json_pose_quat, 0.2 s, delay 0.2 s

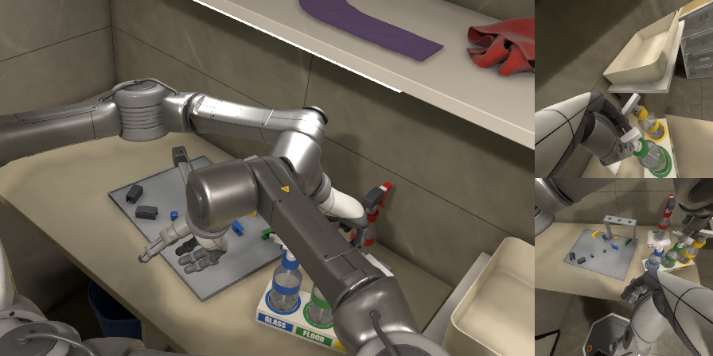R 362 -71 298, -52 45 -72, 82 3 -57, 71, tips 11 7 134, 25 95 135, 7 94 135, -11 96 131. L 655 -197 229, 1 -2 -100, -86 51 -2, 14, tips 16 -33 134, 26 -63 135, 8 -63 136, -11 -47 60. Base. Camera 29 -606 976, 55 55 -63, 76 -65 10
{"right": {"position": [0.362, -0.071, 0.298], "rotation": [0.369, -0.694, -0.617, 0.048], "gripper": 0.071, "thumb": [0.011, 0.007, 0.134], "index": [0.025, 0.095, 0.135], "middle": [0.007, 0.094, 0.135], "ring": [-0.011, 0.096, 0.131]}, "left": {"position": [0.655, -0.197, 0.229], "rotation": [0.001, 0.495, -0.869, 0.011], "gripper": 0.014, "thumb": [0.016, -0.033, 0.134], "index": [0.026, -0.063, 0.135], "middle": [0.008, -0.063, 0.136], "ring": [-0.011, -0.047, 0.060]}, "base": [0.000, 0.000, 0.000]}

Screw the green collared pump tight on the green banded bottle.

{"right": {"gripper": 0.072, "thumb": [0.011, 0.007, 0.133]}, "left": {"gripper": 0.030, "thumb": [0.015, -0.025, 0.134], "index": [0.026, -0.073, 0.135], "middle": [0.007, -0.074, 0.136], "ring": [-0.011, -0.044, 0.066]}}
